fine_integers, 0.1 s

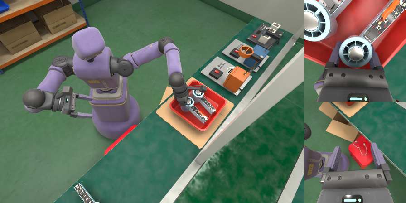R 414 54 196, -12 84 -53, 99 14 0, 68. L 317 476 46, 13 42 -90, 96 -29 0, 57. Camera 753 273 778, -53 4 -85, 3 100 2
41402,5365,19569,-14721,-17024,-8189,6783,31693,47565,4602,-22749,-16808,-5295,5674

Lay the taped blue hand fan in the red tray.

41414,5388,19559,-14721,-17025,-8184,6783,31618,47586,4528,-22696,-16765,-5352,4691
